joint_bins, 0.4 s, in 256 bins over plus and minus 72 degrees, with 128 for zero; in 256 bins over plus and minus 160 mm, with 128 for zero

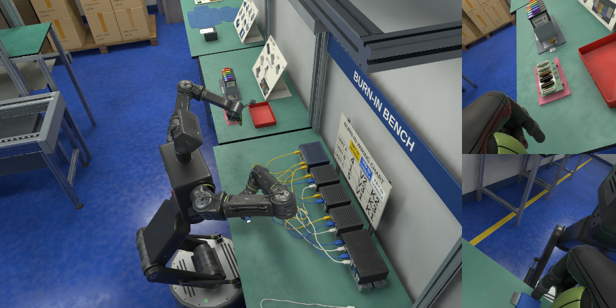R joints 109 37 -119 130 -52 84 86, 212 -187 122, -1 -26 -97, -100 2 1, 8, tips 16 29 125, 16 59 126, 7 45 63, -10 43 56, -22 42 51. L joints 125 64 -129 118 -111 101 -38, 427 406 170, 17 0 -99, 1 -100 0, 9, tips 15 -30 124, 15 -64 125, 6 -43 74, -10 -41 66, -21 -39 60. Torso joints 385. Base. Camera -103 -1103 1498, 21 68 -70, 93 -37 -8

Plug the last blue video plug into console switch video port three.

136 140 130 118 116 163 81 0 129 132 127 129 124 126 128 128 128 128 128 128 128 128 128 128 128 128 128 128 128 128 23 128 128 128 128 128 128 128 128 128 128 128 128 128 128 128 128 128 128 128
